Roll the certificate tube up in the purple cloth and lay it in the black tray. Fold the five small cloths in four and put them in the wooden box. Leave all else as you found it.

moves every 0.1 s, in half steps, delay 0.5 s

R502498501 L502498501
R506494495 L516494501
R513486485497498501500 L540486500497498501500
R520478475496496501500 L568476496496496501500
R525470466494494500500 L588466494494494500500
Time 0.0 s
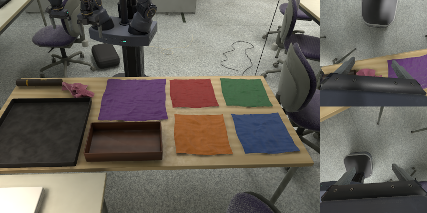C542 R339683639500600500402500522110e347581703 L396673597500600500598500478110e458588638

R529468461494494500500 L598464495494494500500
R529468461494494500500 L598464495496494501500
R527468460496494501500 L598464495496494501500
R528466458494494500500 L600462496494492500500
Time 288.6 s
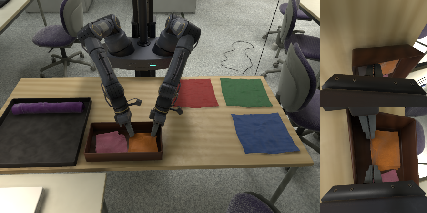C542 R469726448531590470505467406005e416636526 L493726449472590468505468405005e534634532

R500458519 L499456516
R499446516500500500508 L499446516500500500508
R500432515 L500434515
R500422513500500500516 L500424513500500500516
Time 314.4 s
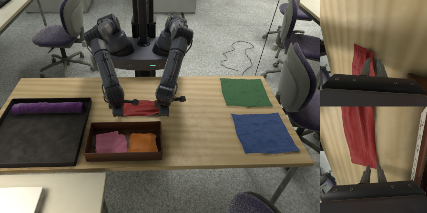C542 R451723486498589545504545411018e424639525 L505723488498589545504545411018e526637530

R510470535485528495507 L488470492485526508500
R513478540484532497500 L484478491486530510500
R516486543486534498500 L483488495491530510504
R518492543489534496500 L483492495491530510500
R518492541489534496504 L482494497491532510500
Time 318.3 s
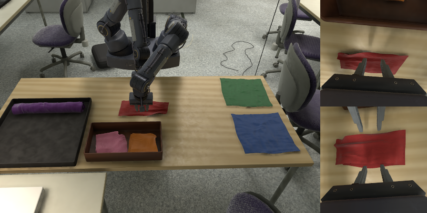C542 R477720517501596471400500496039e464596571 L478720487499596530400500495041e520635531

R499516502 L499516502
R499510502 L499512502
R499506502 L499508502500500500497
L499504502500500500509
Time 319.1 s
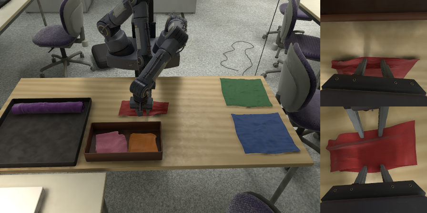C542 R480730515498596471400500505039e472604568 L479730490501595530400500505041e519639530

hold
hold
hold
R497504501500500500490 L499502502500500500490
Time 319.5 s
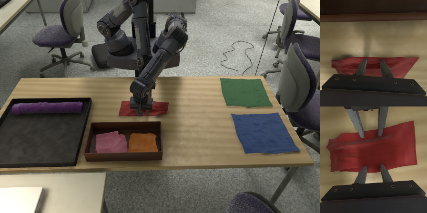C542 R480730515499596470400500505039e472604568 L479730490501595530400500505040e519639529

R497504501500500500490 L499502502500500500490
hold
L501502503
R497504501500500500492 L501502503500500500492
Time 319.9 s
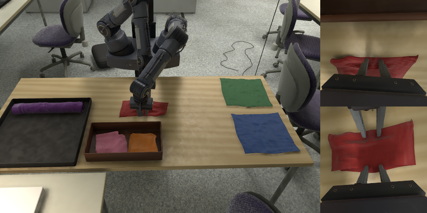C542 R480730515499596470400500505030e472604568 L479730490501595530400500505030e519639529

hold
hold
hold
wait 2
R497504501499500502493 L499502502501498498493
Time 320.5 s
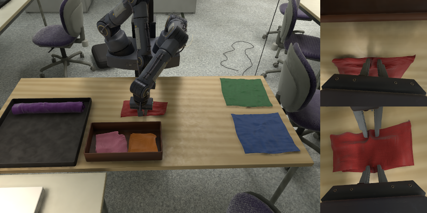C542 R480730515499595470400500505021e472604568 L479730490501595530400499505021e520639530

R497504501499500502493 L499502502501498498493
hold
hold
hold
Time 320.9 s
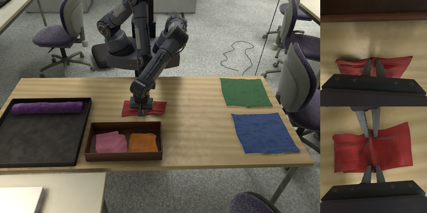C542 R480730515499595470400500505013e472604568 L479730490501595530400499505013e520639529

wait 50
R499502502 L501500503
R499498502 L501498503
R499492502 L499492502
R499484502 L499484502
R499472504 L499472502498500499495
R499466504 L499466502
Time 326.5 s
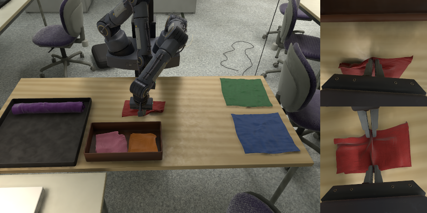C542 R480730515498595470400500505005e472604568 L479730490501595530400500505007e519639529

R499472502 L497472501
R500480500 L499482502
L499490502
hold
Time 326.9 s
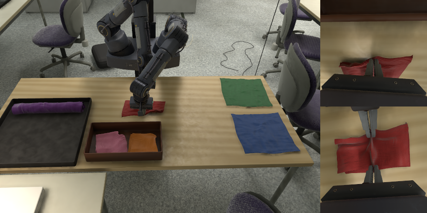C542 R480728515498595470400500505004e472603569 L479728490501595530400500505003e520638530

hold
hold
hold
hold
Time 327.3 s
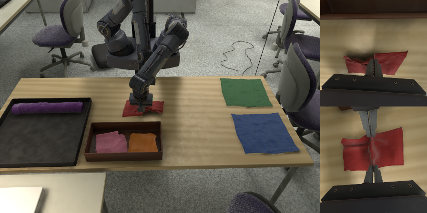C542 R480723515498595470400500505004e469600572 L479723490502596529400500504002e520635531

R499480502 L500480500
R499458502 L500458500
R499436502 L499436502
R499426502 L499426504
R497424501 L499424502
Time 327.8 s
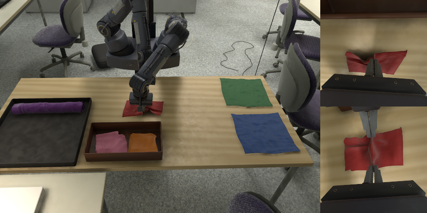C542 R480723515498595470400500504004e469599572 L479723490501596529400500505002e520635531

R498430499500496500500 L502430501502496501500
R493440496500488500500 L505440497502488501500
R491454495502480501500 L508452496500480500500
R487466494502474501500 L510464495500472500500
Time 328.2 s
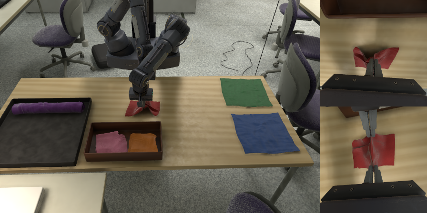C542 R480713515498595470400500504004e466595576 L479713490502596529400500505002e521630532

R486472491500468500500 L514472494500468500500
R484474491498466499500 L516476495500468500500
R485474489500466500500 L514474496500466500500
R487476489500468500500 L511474497500466500500
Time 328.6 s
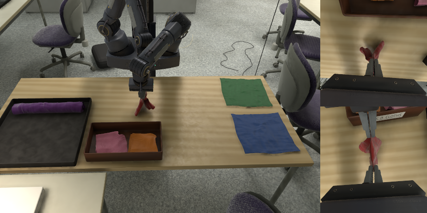C542 R479699515500595470400500499004e457587582 L479699490499595530400500499002e522624535

R487478488499468502500 L514478496499468502500
R486484485499468504500 L514484496499468504500
R487486481496468505500 L514488494496468505500
R488490479496470507500 L511490493496470507500
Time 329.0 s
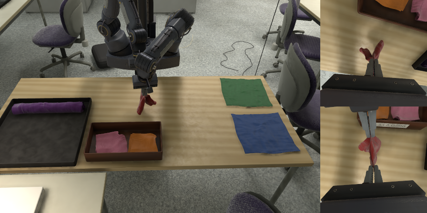C542 R476693512507595471403500476004e446584580 L482694488493596529403500477002e525620537

R490492478496470507500 L511492493496468507500
R490494478496468507500 L510492495495468509500
R488494477494468506500 L512492495493470508500
R488494477492468506500 L510492495494470506500
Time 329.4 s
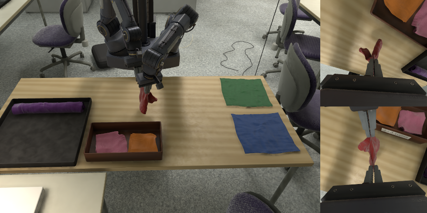C542 R473690509512596473411498454004e436582576 L485690487484595526411498454002e530617539

R491492476492468506500 L510494495494468506500
R491492474492470506500 L508494496492468506500
R491494476492470506500 L509492497492468506500
R491494474492468506500 L509492499492468504500
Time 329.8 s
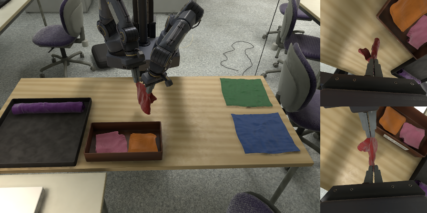C542 R471688504513595473424492435004e432583573 L488688485474595517424491435002e536613542

R493492475492468506500 L507492498492468504500
R493492475492470504500 L504492499492470504500
R494492473491470503500 L505492497491470503500
R496494474491470503500 L504494499491470503500
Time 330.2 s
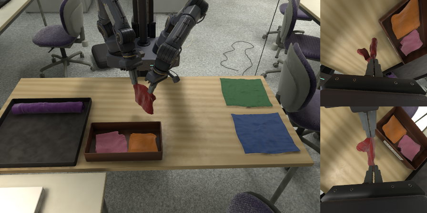C542 R469687499515594471441485421004e427584570 L489687484467594506441485420002e541609547

R496494474491468503500 L503492499491468503500
R496494474491468501500 L503492499491468503500
R496492472491468501500 L503492499491468501500
R498492472491470501500 L502494501491470501500
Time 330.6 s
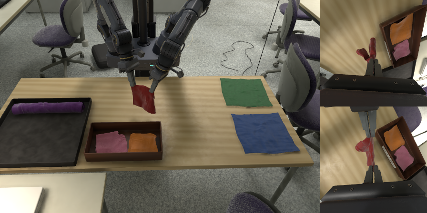C542 R468686493519593469462478410004e423586566 L491686483465593493462478410002e544603552

R498494474492472500500 L502492501492472500500
R500494481492478500500 L500494500494478500500
R500496487494484500500 L499496502494484500500
L501498503496492499500
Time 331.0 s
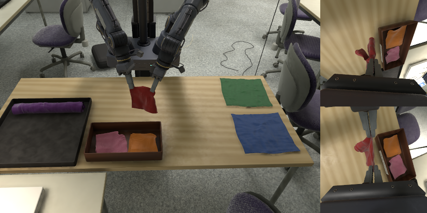C542 R467685487525592468484471406004e418588562 L492685482466591478484472405002e544598558

R500498500500498500500
hold
hold
hold
